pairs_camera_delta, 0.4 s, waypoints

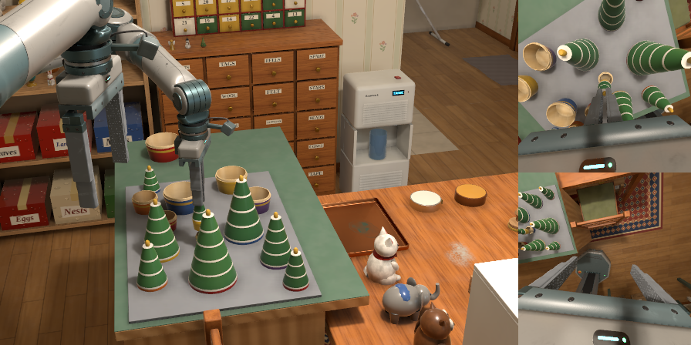R -227 5 1004, 2 88 47, -14 47 -87, 128. L -144 62 1621, 2 88 47, -14 47 -87, 8. Base. Camera 947, -3 -88 -47

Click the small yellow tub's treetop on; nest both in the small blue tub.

R: position x=-1 y=+0 z=+1 rotation rx=+0.1 ry=+0.0 rz=+0.0 | L: position x=+9 y=+6 z=-3 rotation rx=-0.1 ry=+0.2 rz=-0.4 grip=-8 | base forward=+0 left=+0 turn_left=+0.0
